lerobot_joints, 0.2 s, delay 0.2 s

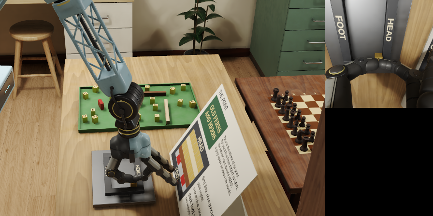R joints 19 32 6 121 -5 23 -18, 609 -128 41, 7 1 -100, 98 16 7, 0, tips 0 -12 157, 30 115 165, 0 7 160, -30 115 165. Torso joints 514. Camera 698 -1245 1030, -1 84 -55, 100 3 3
{"j1.pos": 18.8, "j2.pos": 32.5, "j3.pos": 6.1, "j4.pos": 121.5, "j5.pos": -5.4, "j6.pos": 22.6, "j7.pos": -18.3, "grip.pos": 0, "thumb_x.pos": 0.0, "thumb_y.pos": -11.5, "thumb_z.pos": 156.9, "index_x.pos": 30.3, "index_y.pos": 115.2, "index_z.pos": 165.1, "middle_x.pos": 0.0, "middle_y.pos": 7.0, "middle_z.pos": 159.5, "ring_x.pos": -30.3, "ring_y.pos": 115.2, "ring_z.pos": 165.1, "t1.pos": 513.9}

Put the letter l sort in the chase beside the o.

{"j1.pos": 19.4, "j2.pos": 28.1, "j3.pos": 9.1, "j4.pos": 122.6, "j5.pos": -6.3, "j6.pos": 26.1, "j7.pos": -22.4, "grip.pos": 12, "thumb_x.pos": 0.0, "thumb_y.pos": -21.7, "thumb_z.pos": 158.0, "index_x.pos": 30.3, "index_y.pos": 123.2, "index_z.pos": 158.7, "middle_x.pos": 0.0, "middle_y.pos": 19.7, "middle_z.pos": 160.5, "ring_x.pos": -30.3, "ring_y.pos": 123.2, "ring_z.pos": 158.7, "t1.pos": 513.9}
